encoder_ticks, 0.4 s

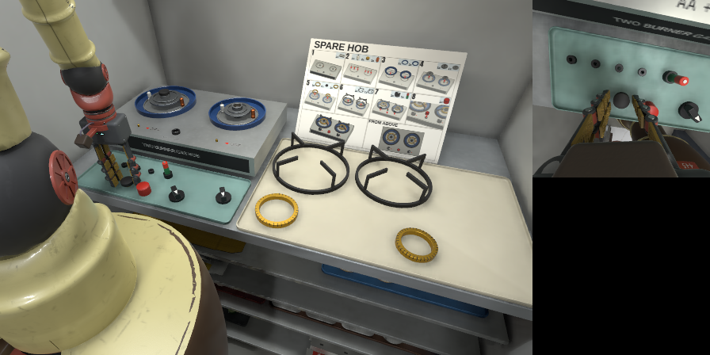R joints -29 10 46 103 1 21 22, 410 211 841, -1 0 -100, 10 -99 0, 44. Torso joints 250. Base. Camera -120 -295 1381, 73 17 -66, 22 -98 -1
1721,2160,2572,3224,2062,2284,2294,44,250,0,0,2048

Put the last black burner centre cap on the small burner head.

1721,2161,2573,3224,2063,2282,2293,29,250,0,0,2048
